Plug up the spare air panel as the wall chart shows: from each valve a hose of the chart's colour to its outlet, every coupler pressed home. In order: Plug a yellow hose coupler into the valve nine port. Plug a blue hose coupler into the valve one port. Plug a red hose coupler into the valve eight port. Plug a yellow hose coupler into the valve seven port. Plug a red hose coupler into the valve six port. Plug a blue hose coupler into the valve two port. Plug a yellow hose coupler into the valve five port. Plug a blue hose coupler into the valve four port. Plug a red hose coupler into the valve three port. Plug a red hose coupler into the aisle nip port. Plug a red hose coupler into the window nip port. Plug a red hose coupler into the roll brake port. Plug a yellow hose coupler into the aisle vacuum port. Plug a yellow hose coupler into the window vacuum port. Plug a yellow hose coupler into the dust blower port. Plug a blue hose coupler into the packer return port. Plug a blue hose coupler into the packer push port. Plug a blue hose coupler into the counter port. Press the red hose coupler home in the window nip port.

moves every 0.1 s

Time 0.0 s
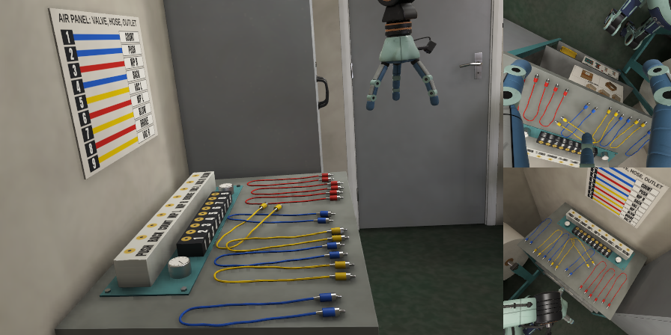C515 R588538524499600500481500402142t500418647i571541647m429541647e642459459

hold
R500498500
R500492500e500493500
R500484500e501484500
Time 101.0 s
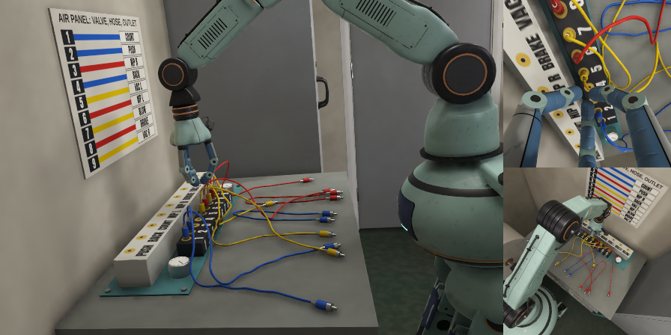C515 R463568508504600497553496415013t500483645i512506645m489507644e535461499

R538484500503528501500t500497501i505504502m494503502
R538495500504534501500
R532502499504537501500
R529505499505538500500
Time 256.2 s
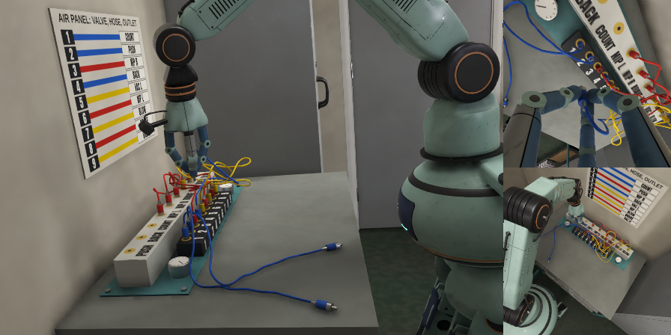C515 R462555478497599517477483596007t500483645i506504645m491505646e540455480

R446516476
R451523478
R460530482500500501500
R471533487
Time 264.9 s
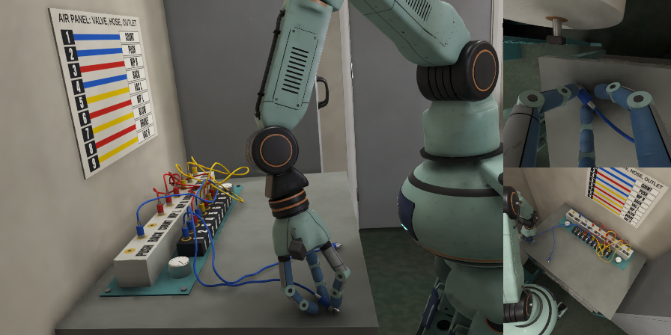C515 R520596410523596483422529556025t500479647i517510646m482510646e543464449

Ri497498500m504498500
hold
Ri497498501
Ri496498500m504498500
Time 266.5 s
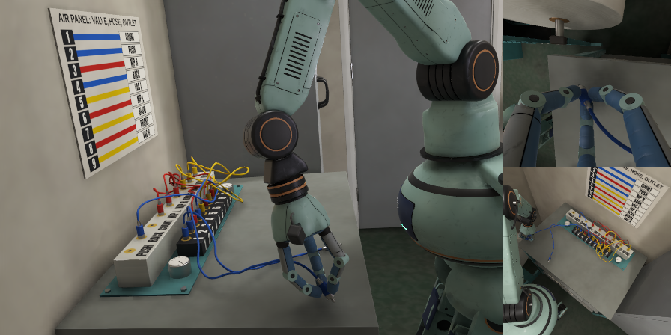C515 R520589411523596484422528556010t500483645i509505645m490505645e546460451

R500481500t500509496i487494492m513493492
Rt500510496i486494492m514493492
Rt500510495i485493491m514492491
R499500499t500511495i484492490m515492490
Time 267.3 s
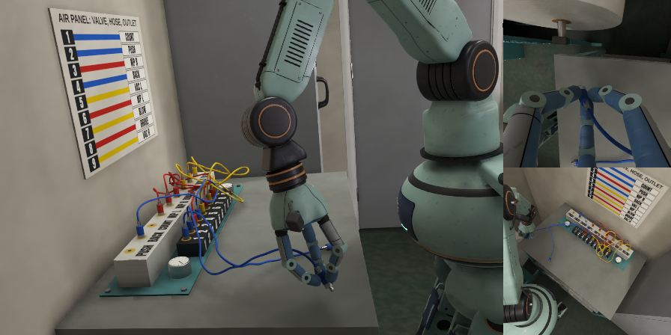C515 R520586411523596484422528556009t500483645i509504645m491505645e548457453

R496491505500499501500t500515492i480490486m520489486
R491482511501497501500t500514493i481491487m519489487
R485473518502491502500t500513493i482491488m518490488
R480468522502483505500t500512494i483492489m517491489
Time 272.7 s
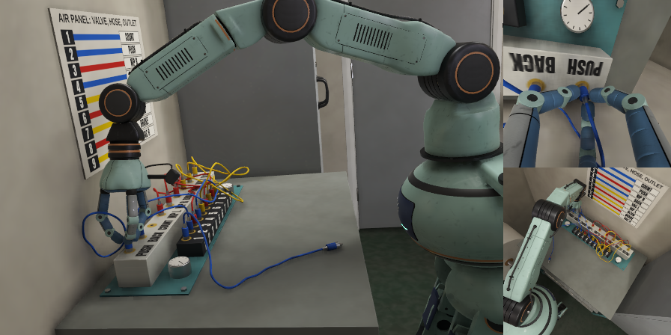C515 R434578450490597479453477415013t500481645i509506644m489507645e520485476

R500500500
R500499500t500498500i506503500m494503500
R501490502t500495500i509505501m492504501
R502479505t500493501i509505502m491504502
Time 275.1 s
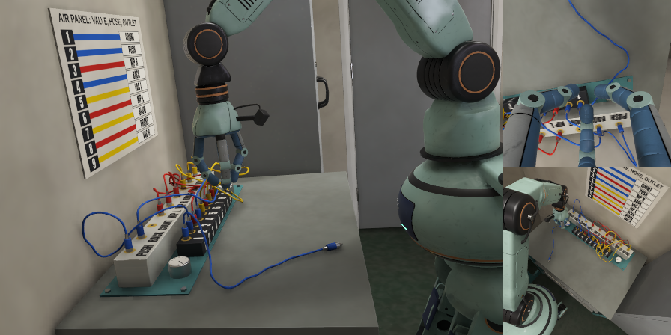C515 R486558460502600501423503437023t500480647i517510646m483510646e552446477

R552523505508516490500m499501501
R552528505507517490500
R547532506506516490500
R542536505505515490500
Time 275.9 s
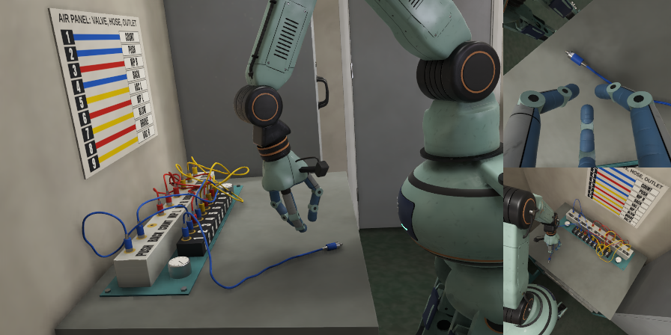C515 R519585462526596509409528468025t500480647i517510646m482510647e547450472

R506511501
R502503500
hold
hold
R507505499500502500500
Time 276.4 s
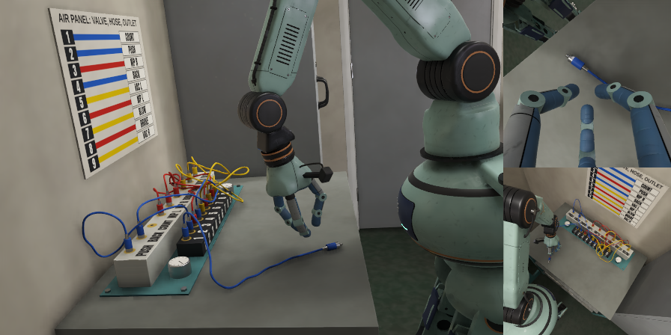C515 R520586463526596509409528468025t500480647i517510646m482510647e545452472

R515511499500503500500
R519513499500503500500
R518512498500503500500
R514512499
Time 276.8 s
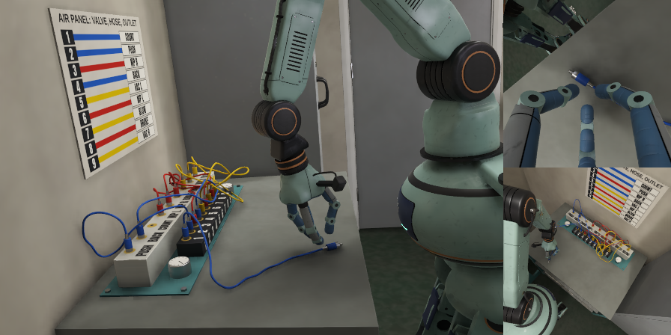C515 R527592462526596508408528472025t500480647i517510646m482510647e545453470

R509512499
R505509500
R503507501
R503504501
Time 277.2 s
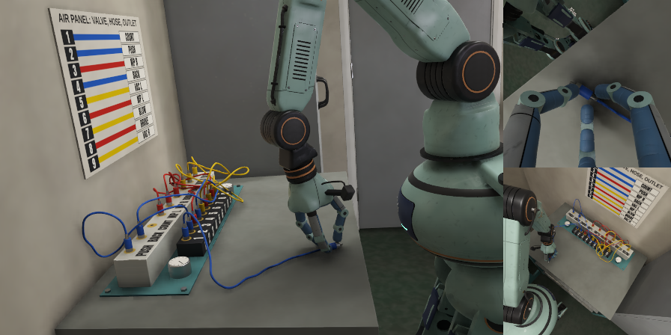C515 R530596462526596508408528472025t500480647i517510646m482510647e543455469

R504503501
R504503501
R504503501
R502503501
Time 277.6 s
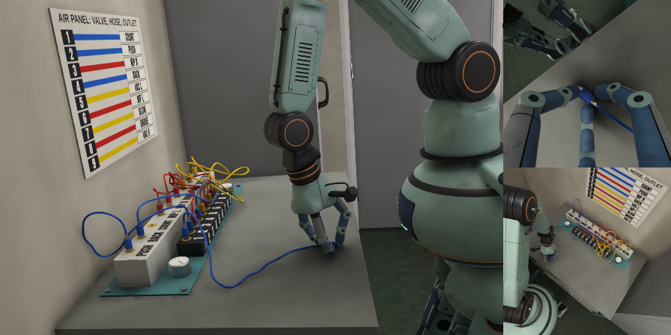C515 R532597462527596508408528472024t500481646i517510646m482510647e542455469

Rt500498501
hold
hold
hold
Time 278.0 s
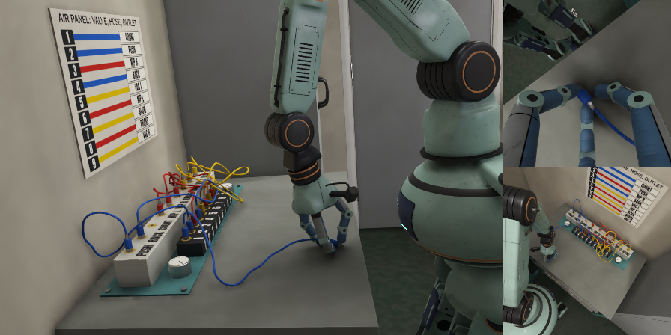C515 R532597462527596508408528473025t500479647i517510646m482510647e542455469

Ri496498500m505497500
hold
Ri496497500
Ri496497500m505497500
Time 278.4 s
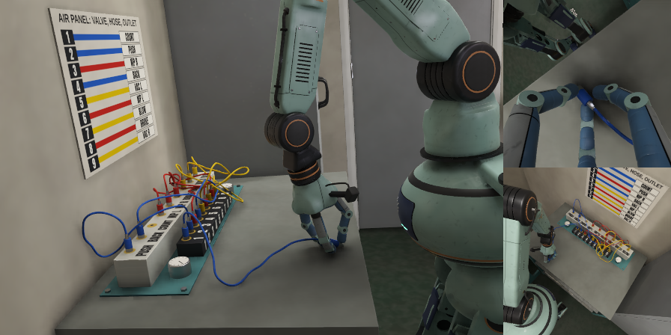C515 R532597462527596508408528473019t500479647i514508646m486508647e542455469

Ri496497500m505497500
Ri496498500m505497500
Ri496498500m501499499
R500499500t500505498i494497497m507496496
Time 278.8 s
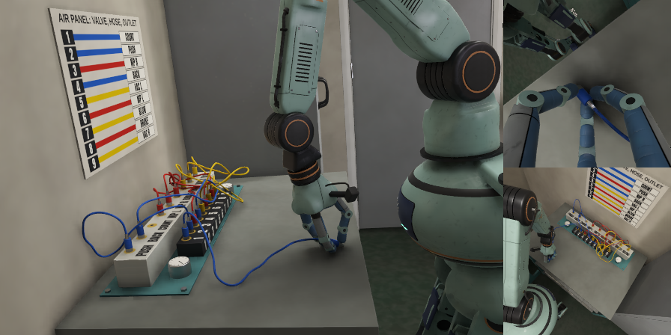C515 R532597462527596508408528473015t500479647i511506647m489506648e542455469

R500495500t500507498i493496496m509495495
R500489500t500508497i493496495m510494495
R500484500t500507497i492496495m510495495
R500479500t500507497i492496495m509495495
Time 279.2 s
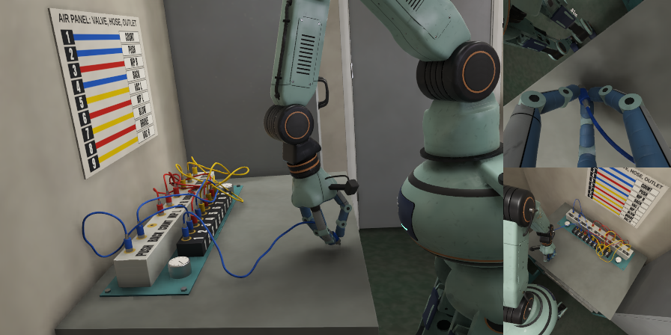C515 R532592462526596508408528472010t500482646i509505645m491505646e546452470

R500478500i491495495m510494494
R500486500t500508497i490495495m511493494
Rt500509496i489494494m512493493
R499500500t500510495i488494493m512492492
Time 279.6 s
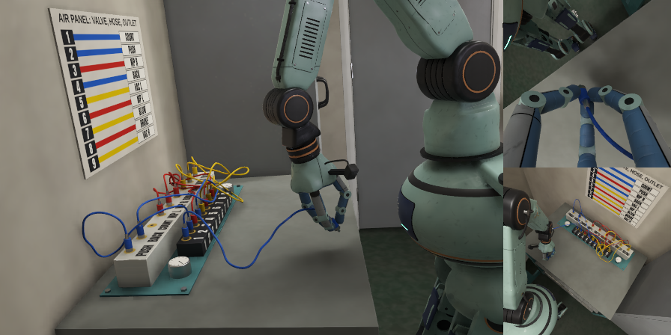C515 R532586462526596508408528472009t500482646i509504645m492505646e550448471

Rt500511495i487493492m513492491
Ri486493492m514491491
Rt500512494i485492490m515491490
Rt500513494i484492490m516490490
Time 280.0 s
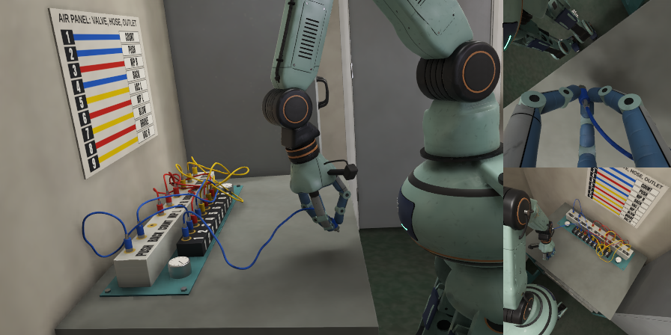C515 R532586462526596508408528472008t500482646i508504645m492505646e550448471

Rt500514493i484491489m517489489
Rt500515493i483491489m517489488
R498497500t500516492i482490488m518488487
R493487501500499500500i481490487m519488486
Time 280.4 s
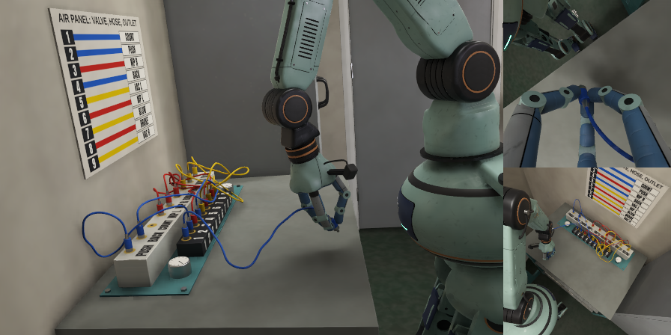C515 R532586462526596508408528472008t500482646i508504645m492505646e550448472

R486476503499498501500
R478467504498495503500t500515492i483491488m517489487
R470461505498491505500t500514493i484491489m516489488
R462459506497486507500i485491490m516489489
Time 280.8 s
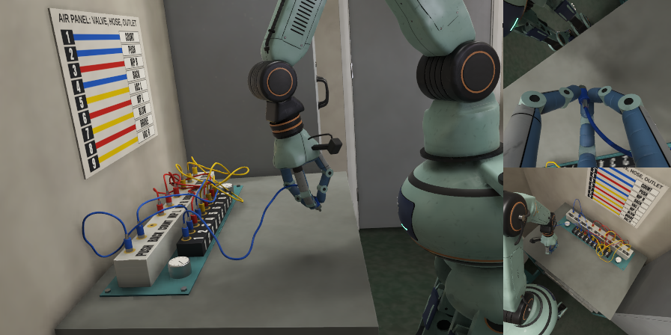C515 R522572464521597508409523464007t500482646i508504645m493504646e558442476

R456461508495483508500t500513493m515490489
R451468509494483509500i485492490m515490490
R446475510493483509500m514490490
R443482510493482508500t500513494i486492491
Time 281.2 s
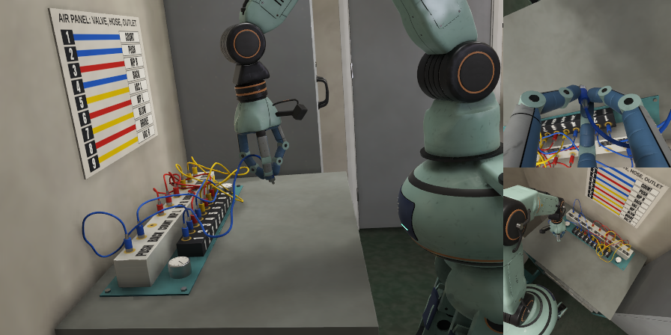C515 R501557468507600502420507440008t500482646i508504645m493504646e561439481

R441488510493482507500
R440492510492483507500m514490491
R439495511491483507500
R439496512491483506500
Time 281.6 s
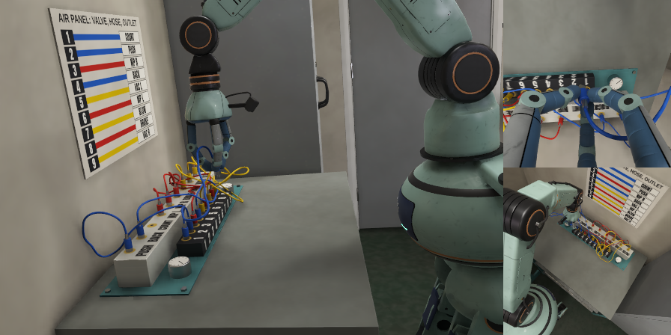C515 R474552473497600491439491421008t500482646i508504645m492504646e550446485

R439497511492486505500
R438499510495491504500
R441504509497495502500
R447516508
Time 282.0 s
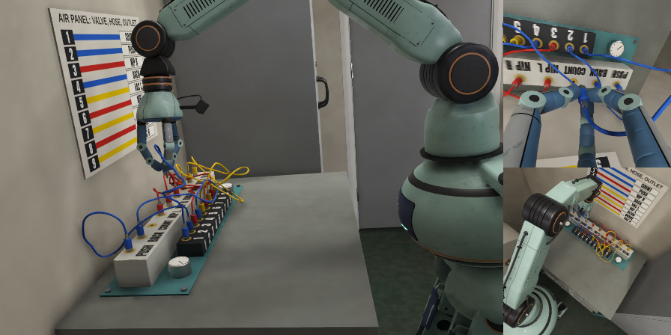C515 R447551479495598482453482414008t500482646i508504645m492504646e532463490

R461529506
R480540503
R495543500
R500537499
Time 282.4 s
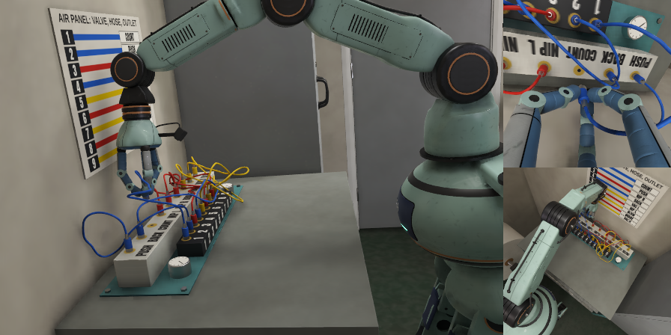C515 R437567481495598481453481414008t500482646i508504645m492504646e522479491

R501526499
R500513500i485492490m516491489
hold
hold
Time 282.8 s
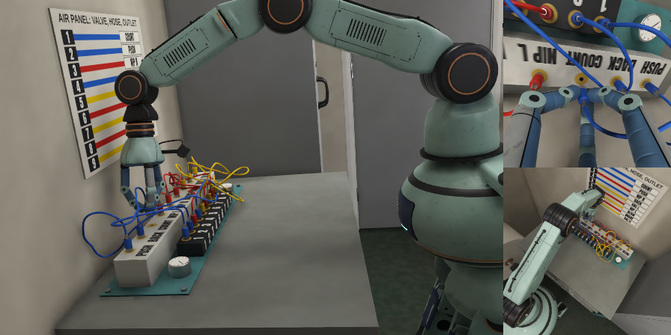C515 R437574481494598481453481414008t500482646i508504645m493504646e521481491

hold
hold
hold
hold
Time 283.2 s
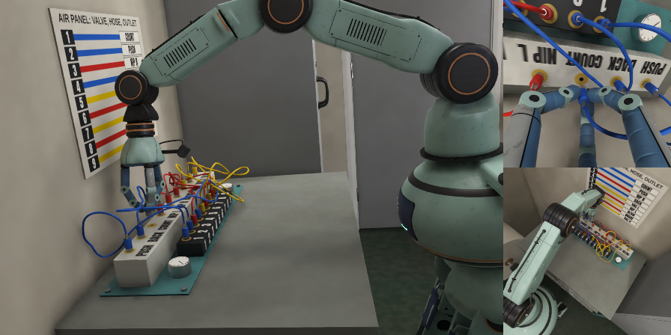C515 R437574481494598481453481414007t500482646i508504645m493504646e521481491

hold
R502505498501500501500
R503510496502500501500
R502509497
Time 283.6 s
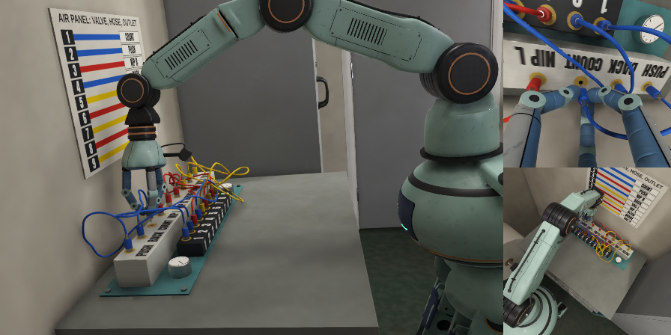C515 R437576480494598483453482414007t500482646i508504645m493504646e521481490

R501505499
R500504500
R500504500
R500503500
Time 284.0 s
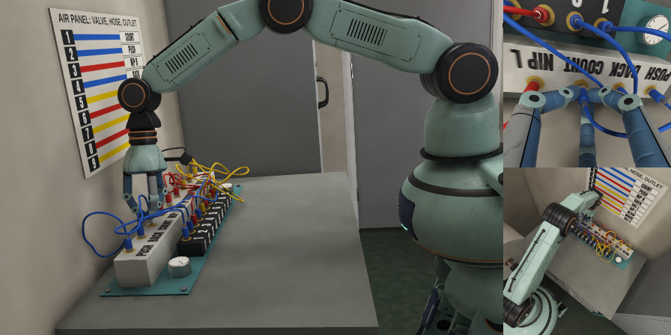C515 R438578480494598483453482414007t500482646i508504645m493505645e521481490

hold
hold
hold
hold
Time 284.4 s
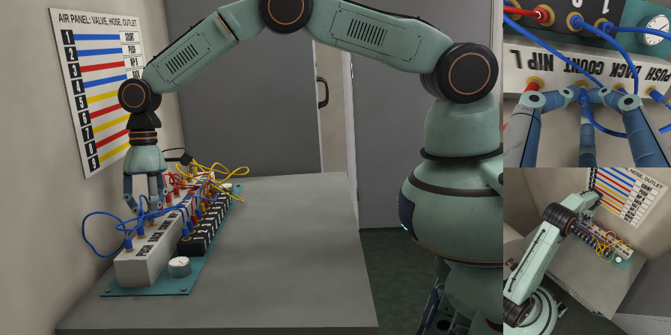C515 R438578480494598483453482413007t500482646i508504645m493505645e521481490

hold
R500506499
R500511499t500519490i478488483m523486482
R500514499t500524486i473485477m528483476
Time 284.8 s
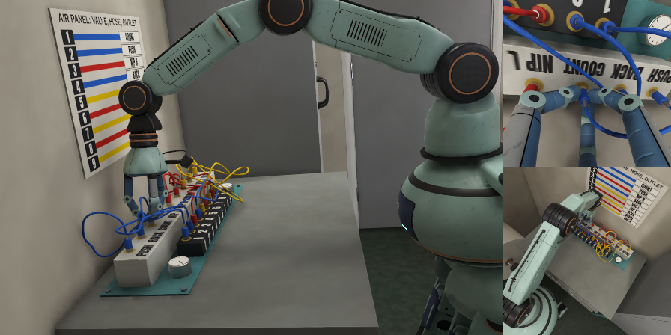C515 R438579480493598483453482413006t500483645i507505644m494505645e521482490

R500515498i473484477
R499512498m527482476
R499510498
R499510498500500499500
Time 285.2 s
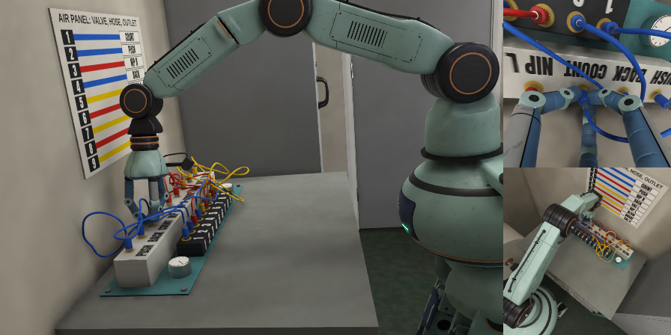C515 R438581480493598484453482414005t500483644i506505644m496506645e520483490

hold
hold
hold
hold
R500506499t500521489i477485481m523483479
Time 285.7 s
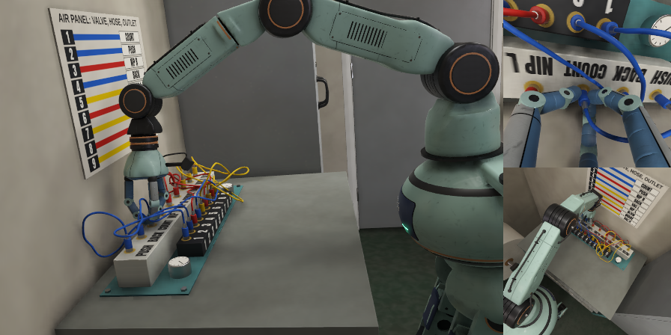C515 R438581480494598484453483414005t500483644i506505644m496506645e520483489

R500502499t500512495i489493492m510491491
R500501499t500501501i505502501m493500500
R500500500t500497502i511505503m487504502
R500496500t500497502i513506503m486504502
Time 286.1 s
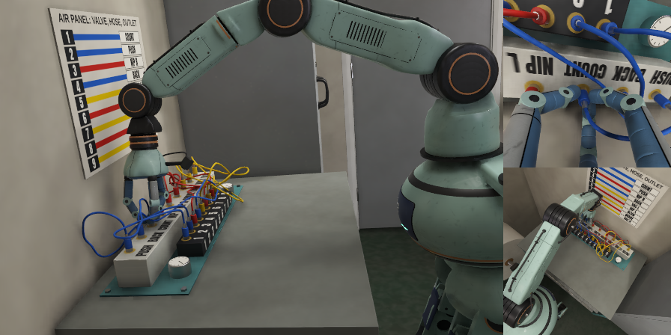C515 R438580480494599484453483413012t500482646i509507644m491507645e520483490

R500491501t500497501i512505503m488504502
R500492501i509504502m496502501
Rt500500499i506503501
Rt500501500m502500500
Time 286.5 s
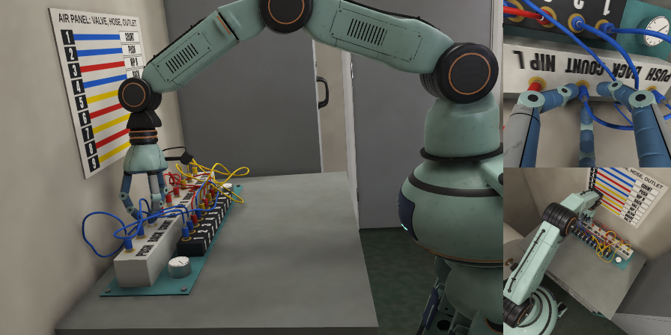C515 R438577480494598484453483413029t500479647i521511647m481511647e521481490

Ri501502500
R500499500i499501500
R501490502i498501500
R502479504i497500500
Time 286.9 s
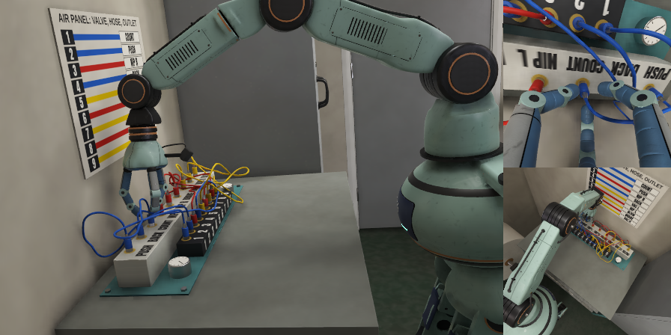C515 R438574481494598484453483413027t500480647i521512647m482511647e522480490

R502469505i497500500
R502462507500501500500i497498500
R503457513500502500500
R504457521501503499500
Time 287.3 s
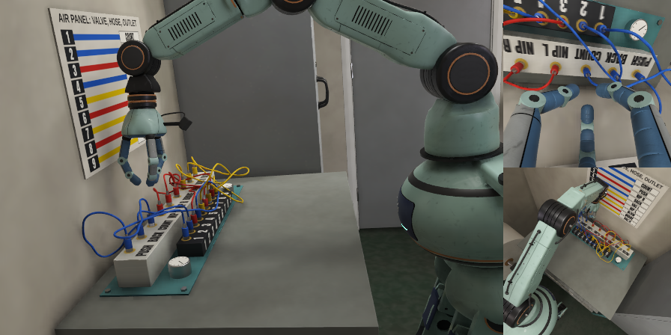C515 R439557486493598484451483414025t500480647i518511647m482511647e526472492

R504475535503510498500
R504495548505517498500
R504509550506520497500
R504518545505519497500
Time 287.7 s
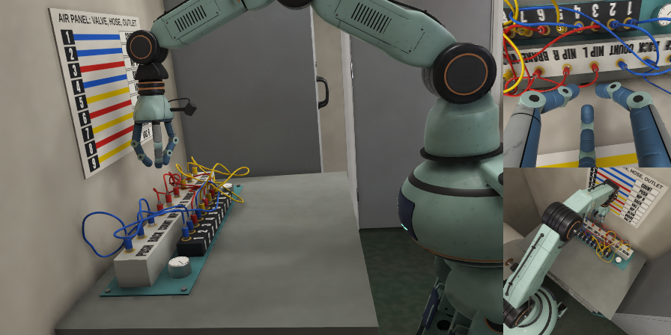C515 R442555506494600492431490429025t500480647i518510647m482511647e528469498

R502527530504512498500
R501532513
R500531503501501500500
R500522500
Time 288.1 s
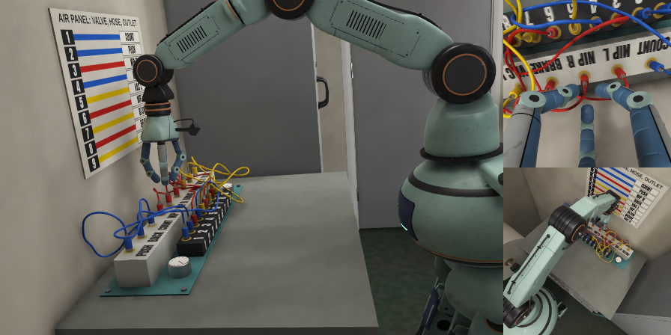C515 R442568512495600495425493434025t500480647i518510647m482511647e526474501

R501512500
hold
hold
hold
R499504500t500503499i496498498m503498499
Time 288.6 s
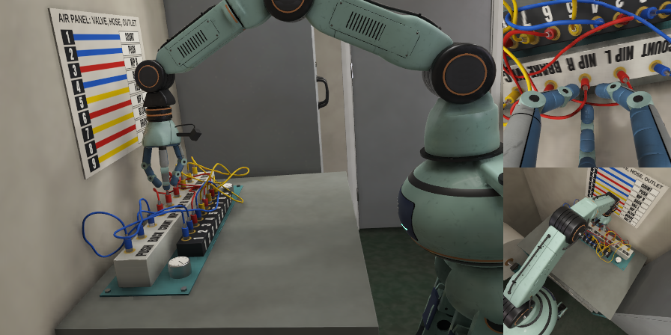C515 R443570512495600495425493434025t500480647i518510647m482511647e525475502

R499508500t500509496i488493494m511493495
R499509500t500504498i495497498m504497498
R500508500t500509497i489494495m510494495
R500505500t500499501i501501501m499500501
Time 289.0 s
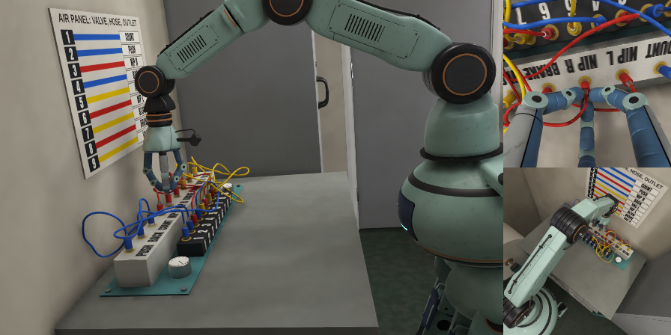C515 R442574512495600495425493434009t500486644i510506644m489506644e524477502

Rt500505498i494496497m507496497
Rt500498501i502501502m498501502
Rt500504498i495497497m505497497
Rt500499503i502501504m498501504
R500502500m499501503
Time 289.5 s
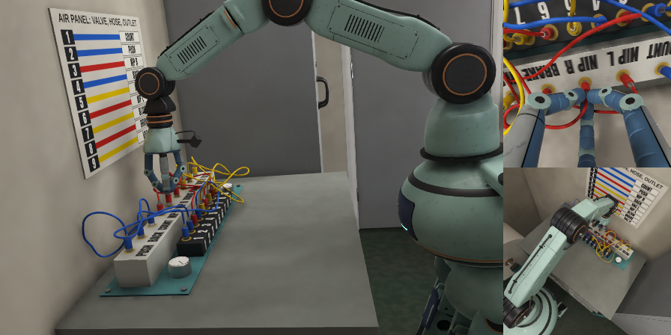C515 R442574512495600495425493434004t500489645i508504644m491505645e524477502

R500504500t500500502
R500507500t500503501i498499501m503499501
R500508500t500505500i496498500m504498500
R500506500t500499500i498499500
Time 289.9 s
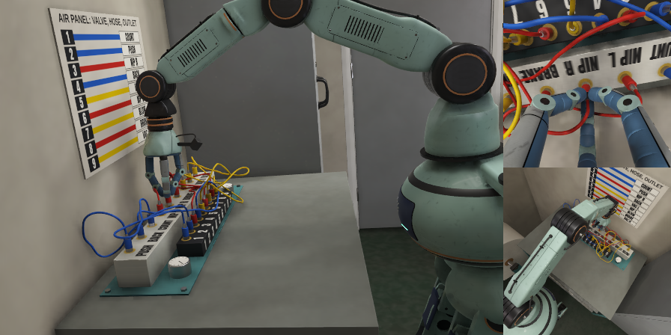C515 R442576512494600495425493434004t500491647i508506647m491506647e524478502

R500506500t500506497i492495495m508495495
Ri491494495
Rm508495495
hold
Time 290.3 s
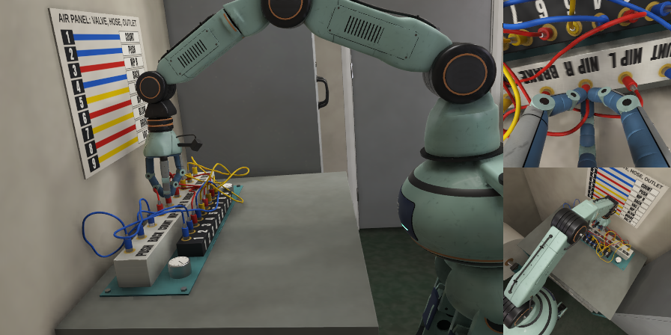C515 R442576512495600495425493434003t500491646i508505647m492505647e523478502

R500503500t500504498i493496496m506496496
R500502500t500498499i500500498m500499498
R499501500t500492500i507504499m493504499
R499500500t500490501i510505500m491505500
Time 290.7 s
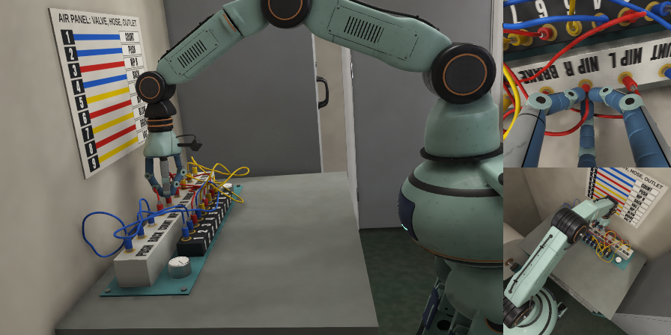C515 R442576512495600495425493434009t500487646i510506646m489506645e523479502

R500497500t500490501i510505501m490505501
R501491500i506503501m494503501
R501490500t500498500
hold
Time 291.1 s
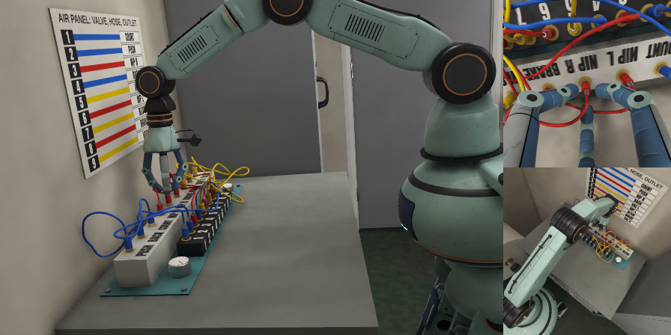C515 R442573512495600495425493434026t500479646i518510647m482510646e524477502

Rt500501500m501500500
hold
hold
hold
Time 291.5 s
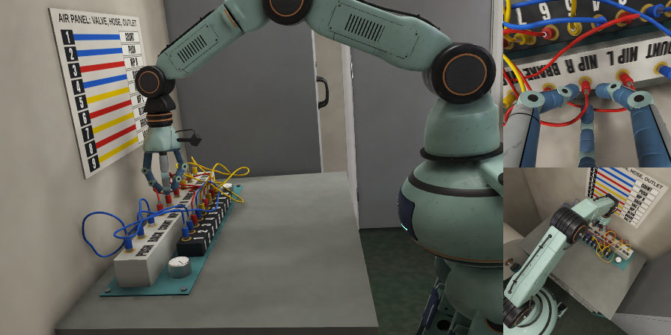C515 R442573512495600495425493434025t500480646i518510647m483510646e524477502

R500488501
R501474502
R502462502
R505455502
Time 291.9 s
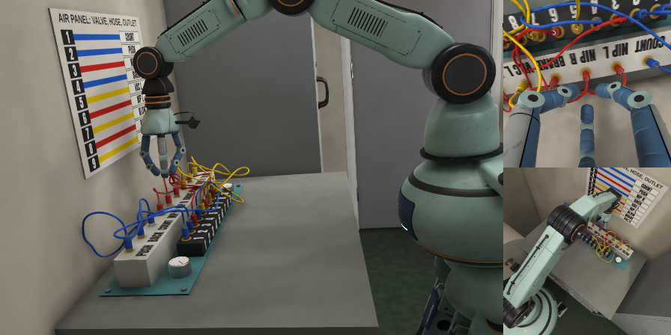C515 R443561512494600495426493434025t500480646i518510647m483510646e527472502

R517458501501498501500
R532465499502496502500t500494500i505503500m494503500
R548480496503495503500t500482500i515509500m484509500
R558493495504494505500t500472500i525515500m474515500
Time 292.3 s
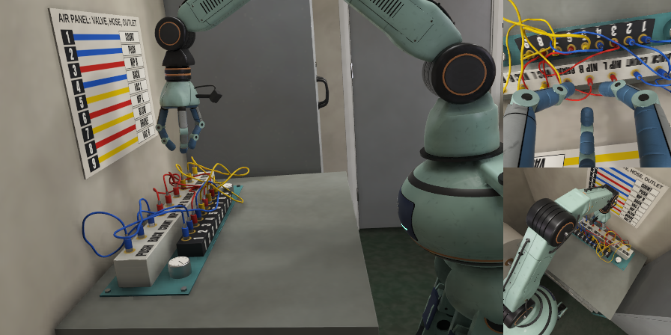C515 R459549511490599499430492429044t500469647i526515647m475515647e541455499

R562500494504493505500t500465500i532518500m468518500
R560502494503493505500t500473500i525514500m475514500
R555503495503494504500i515509499
R548503496502496503500
